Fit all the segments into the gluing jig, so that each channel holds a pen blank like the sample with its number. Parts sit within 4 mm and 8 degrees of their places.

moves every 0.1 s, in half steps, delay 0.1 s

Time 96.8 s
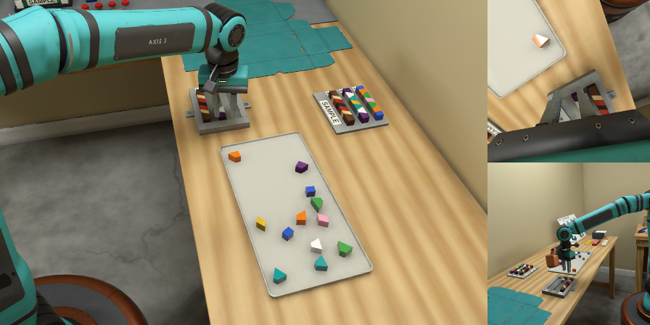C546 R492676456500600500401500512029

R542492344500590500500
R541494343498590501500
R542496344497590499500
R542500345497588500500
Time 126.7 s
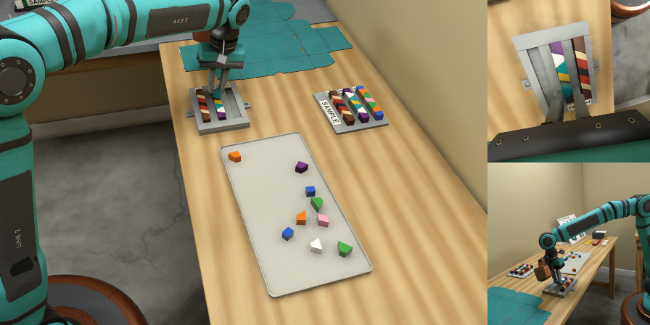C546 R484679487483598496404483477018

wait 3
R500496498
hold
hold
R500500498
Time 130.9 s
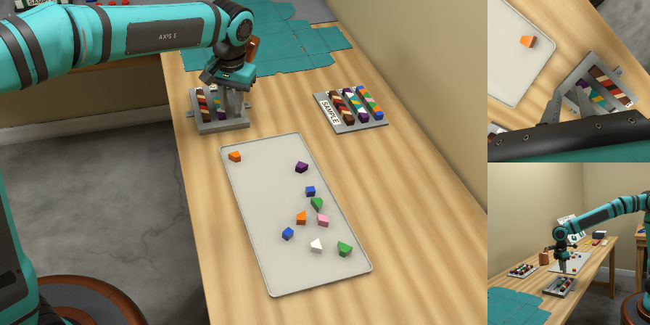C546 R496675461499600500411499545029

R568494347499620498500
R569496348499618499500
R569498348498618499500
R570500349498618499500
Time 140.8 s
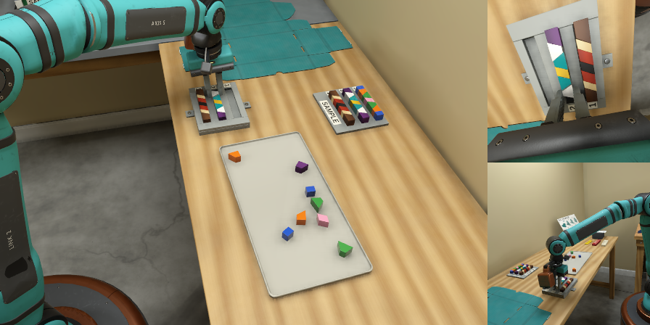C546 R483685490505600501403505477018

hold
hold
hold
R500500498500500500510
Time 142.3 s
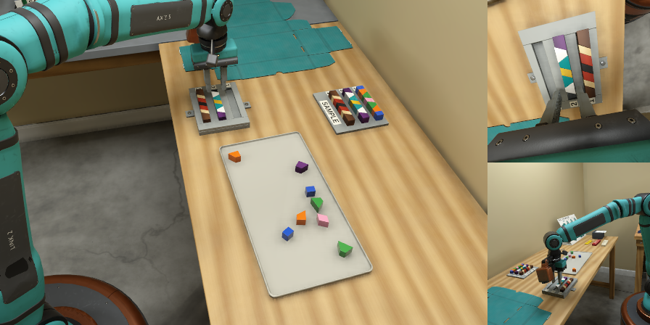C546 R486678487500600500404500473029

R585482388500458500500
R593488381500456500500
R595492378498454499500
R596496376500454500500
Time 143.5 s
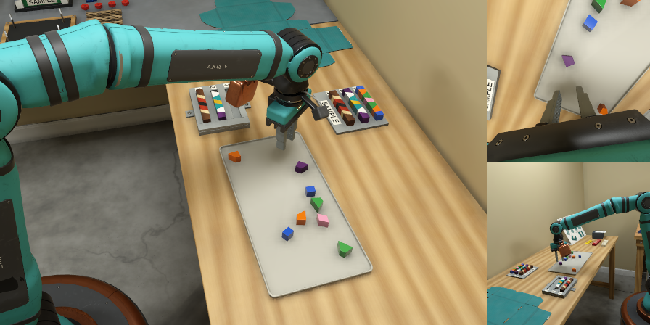C546 R530678431500600501447500415029

R524520467
R510510485
R502502495
hold
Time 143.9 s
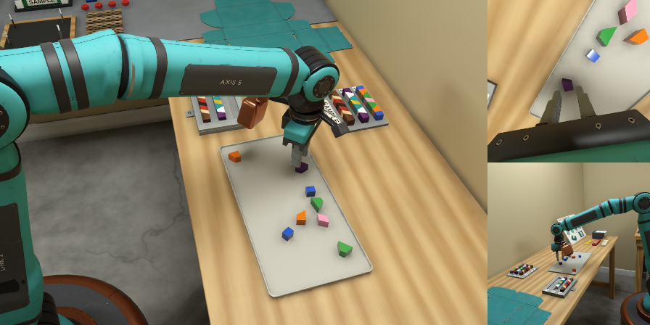C546 R535681425500600501453501412029

hold
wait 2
R497498499500498500500
R497500499
R498508501
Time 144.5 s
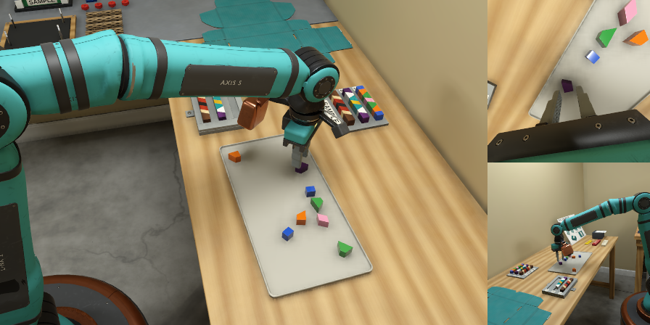C546 R535681425500600500453500412029

R498518501
R498526501
R498526501
R500520500
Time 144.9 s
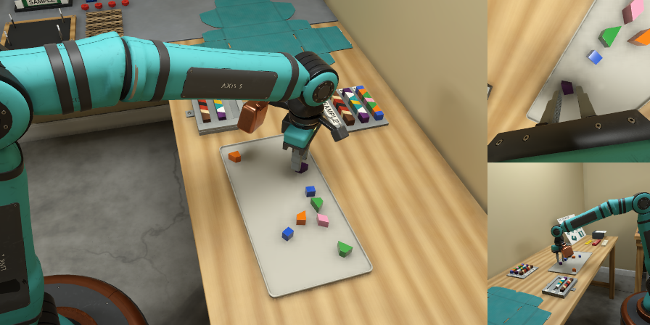C546 R535685425500600500454500411029

hold
R499504498
hold
R497498499500498500484
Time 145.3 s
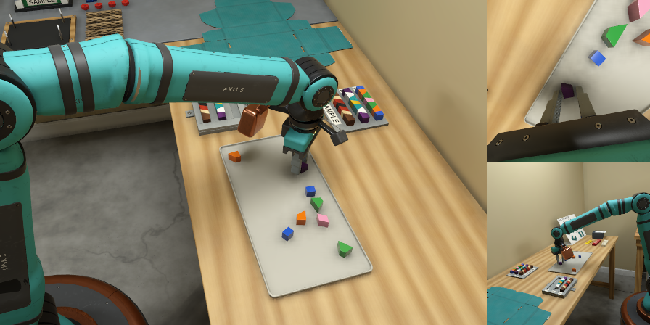C546 R535687425500600500454500411029

hold
hold
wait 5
R496498502
hold
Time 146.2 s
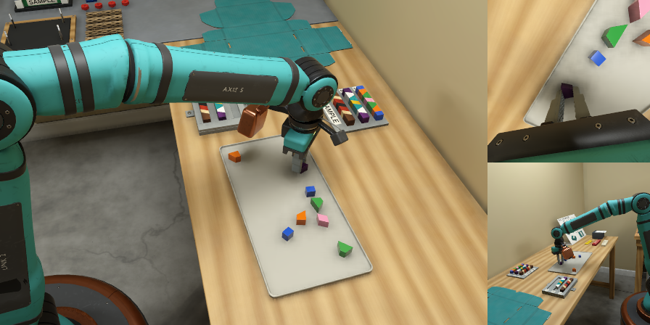C546 R535687425500600500455500411018

hold
hold
hold
R497470499
R496444502500502500500
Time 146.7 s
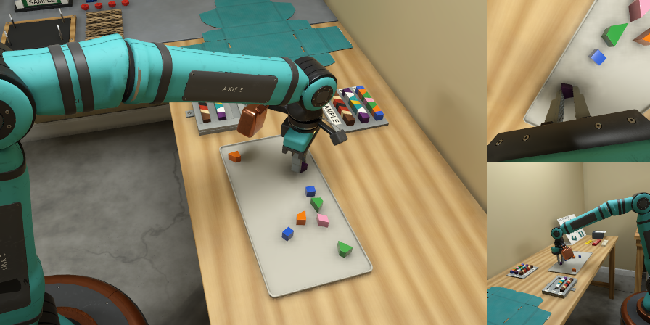C546 R534687426500600500455500411018

R484432517498508501500
R468442539496516502500
R445460572495526503500
R425472599495534503500
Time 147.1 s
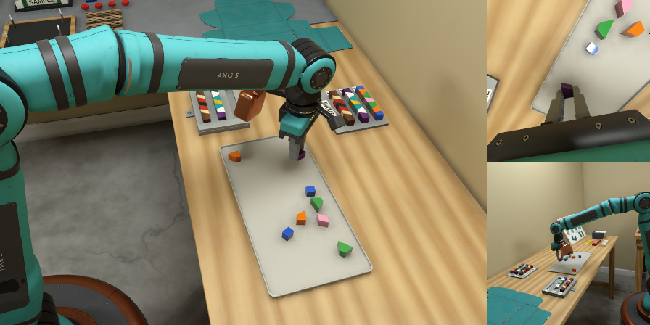C546 R531677431499600499448498415018

R410478618493540504500
R401484625495544506500
R399488628495546506500
R398492629495546507500
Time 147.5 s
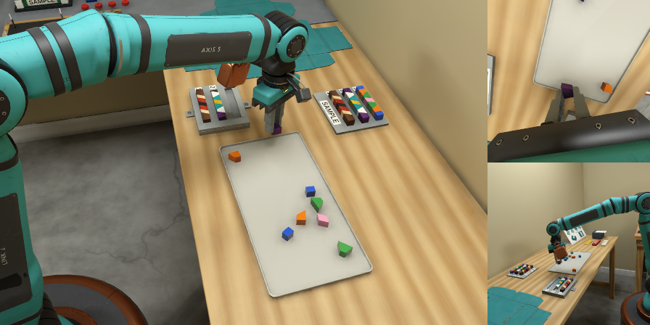C546 R516674450496600495429494429018

R398494630494546508500
R398498632495546509500
R399502632496546509500
R399506630497546508500
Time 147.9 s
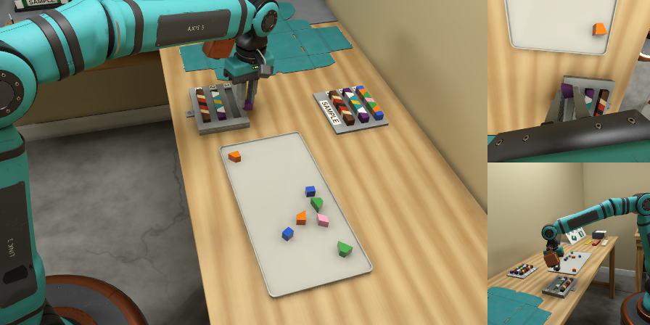C546 R502674469491599494415489448018

R404510623499544509500
R414516612500540509500
R432522587499532508500
R453524562500522506500
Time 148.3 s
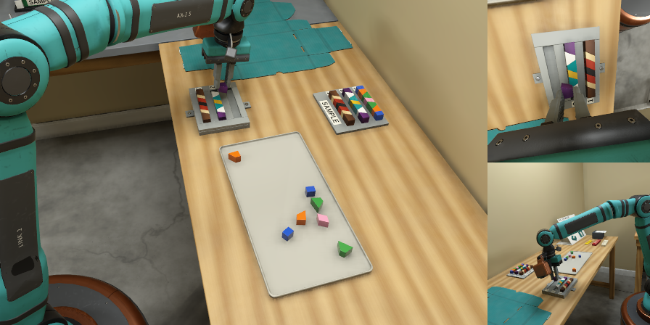C546 R487676489486599495406485470018

R473520534
hold
R495502503502502500500
hold
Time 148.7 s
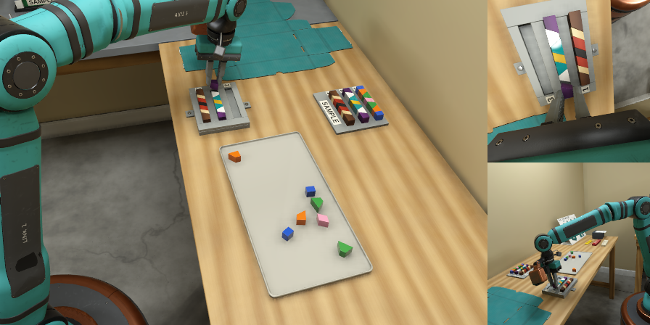C546 R482679495483598496404483477018

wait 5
R501498496
hold
hold
R501498496
R501502494500502500500
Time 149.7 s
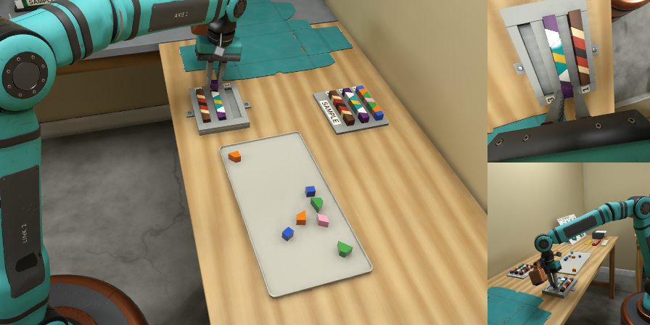C546 R482679495483598496404483477018

R502508492
R502510492
R501512494
R501510494
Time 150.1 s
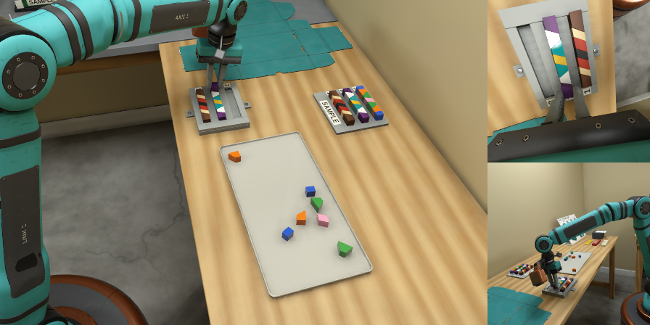C546 R482681494483598496404483478018

R501510496
R503508497
R502506499501500496500
R500504498502500490500
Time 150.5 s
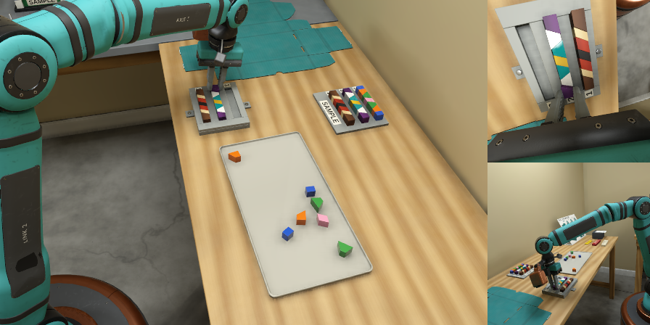C546 R483683494483598496404483478018

R499504498504500482500
R499504498505500477500
R499504498505500477500
R499504496505500481500
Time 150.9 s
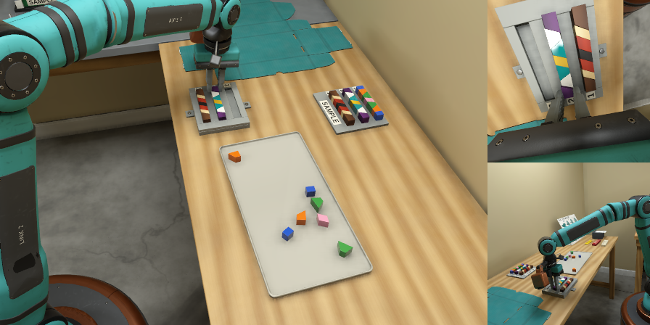C546 R483684494492600498403492477018

R499504498503500486500
R499502498
hold
hold
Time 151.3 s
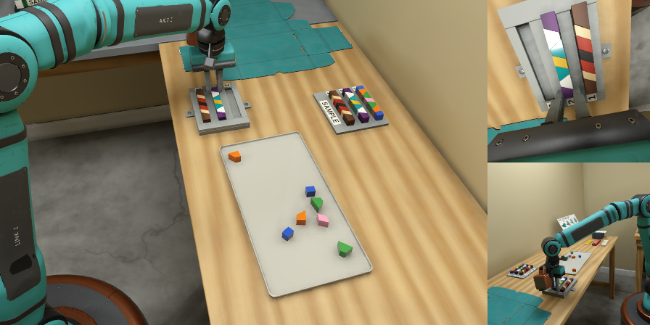C546 R482685494500600500403500477018

R499498498500500500510
R499498498500500500508
hold
hold
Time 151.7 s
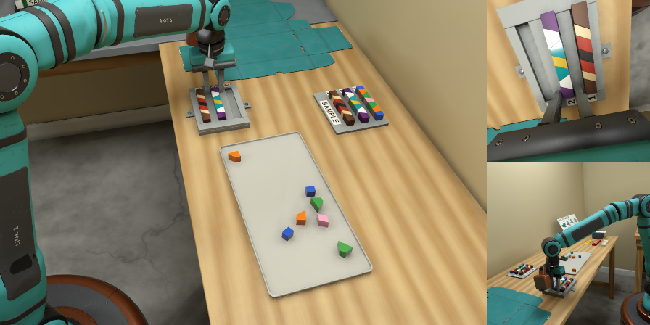C546 R482685494500600500403500477026

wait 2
R500474498
R502454492502500500503
R508446473502496500500
R519454445500492500500
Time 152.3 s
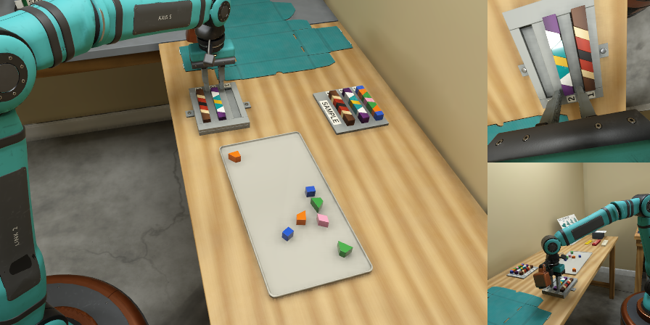C546 R483680493500600500403500477029

R534468407500488500500
R546478373500484500500
R556484347500480500500
R558486338500476500500
